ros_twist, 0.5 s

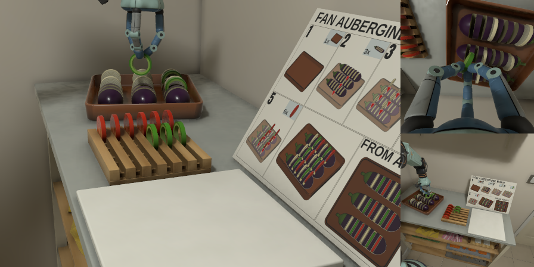R 537 147 139, -5 -9 -99, 55 83 -10, 4, tips 0 -14 147, 6 5 146, -6 5 145. Base. Camera 246 -970 346, 34 88 -33, 93 -36 2

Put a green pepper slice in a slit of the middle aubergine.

twist: {linear: {x: 0.048, y: 0.174, z: -0.030}, angular: {x: -0.06, y: 0.04, z: 0.64}}
gripper: {position: 0.000}
thumb: {thumb_x: 0.000, thumb_y: 0.000, thumb_z: 0.000}
index: {index_x: 0.000, index_y: 0.000, index_z: 0.000}
middle: {middle_x: 0.000, middle_y: 0.000, middle_z: 0.000}
cmd_vel: {linear: {x: 0.000, y: 0.000}, angular: {z: 0.000}}
